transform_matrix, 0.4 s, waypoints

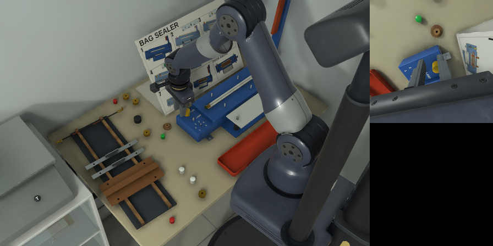R 508 7 94, 0 0 -100, 98 -22 0, 26. Base. Camera -176 714 1185, 44 -47 -76, -73 -68 0
matrix: 0.222 0.975 0.001 0.508 0.975 -0.222 -0.004 0.007 -0.004 0.001 -1.000 0.094; gripper: 0.026
base: 0.000 0.000 0.000

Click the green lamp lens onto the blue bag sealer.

matrix: 0.580 0.814 0.005 0.519 0.815 -0.580 -0.003 0.087 0.000 0.005 -1.000 0.047; gripper: 0.030
